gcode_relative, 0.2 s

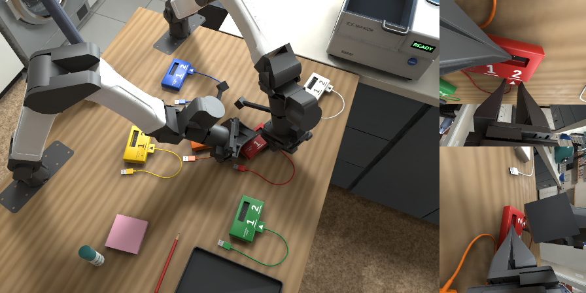R 452 93 905, 72 45 -52, 51 16 85, 0. L 518 100 896, 35 -10 -93, 25 97 -1, 25. Camera 622 -347 1680, -25 41 -88, 84 55 2

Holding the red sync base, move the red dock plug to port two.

T2 G91 G1 X-1.5 Y0.8 Z0.3 A0.1 B0.4 C0.1 S20.2
